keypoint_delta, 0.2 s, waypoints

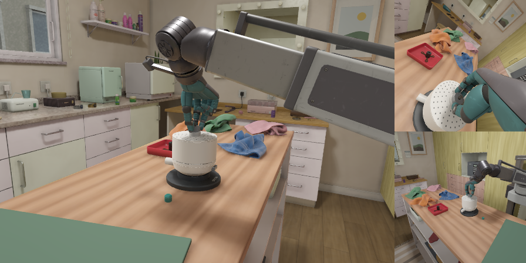R -2 135 679, -1 100 1, 50 0 87, 20, tips 15 30 122, 23 65 122, 6 65 123, -8 29 68, -17 31 60. Base. Camera 284, 1 22 98, 100 -3 0

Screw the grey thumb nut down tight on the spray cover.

R500500501506499513492499487t503518493i499493499m500491497r500500496l501500497 B500500500
